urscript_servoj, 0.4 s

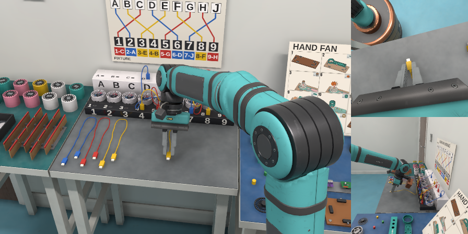R joints 6 10 103 12 87 28, 656 -22 839, -31 24 -92, 61 79 0, 13. Base. Camera -111 387 1607, 70 -39 -59, -49 -87 0
servoj([0.1127, 0.1674, 1.8015, 0.2058, 1.5240, 0.4924])
rq_move(225)
set_base([0.000, 0.000, 0.0000])

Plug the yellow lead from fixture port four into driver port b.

servoj([0.0428, 0.1692, 1.6704, 0.0359, 1.3623, 0.6022])
rq_move(255)
set_base([0.000, 0.000, -0.0002])
